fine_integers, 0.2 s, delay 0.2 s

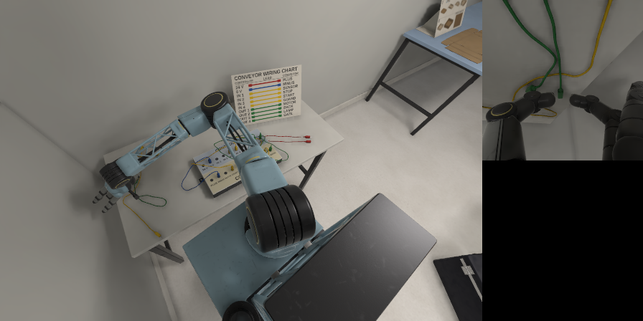R 683 370 39, 40 18 -90, -24 97 9, 23, tips 0 -24 158, 30 122 159, 0 22 160, -30 122 159. Base. Head -37 58. Camera -5 162 972, 43 -32 -85, -60 -80 0
68284,36983,3945,-3051,26829,1899,2295,0,-2441,15814,3034,12226,15921,0,2185,16032,-3034,12229,15919,0,0,0,-6461,10089

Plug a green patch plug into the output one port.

69213,37209,3548,-2989,26238,1980,2324,0,-2500,15821,3034,12555,15675,0,2190,16024,-3034,12580,15574,-3,-1,3,-6455,10090
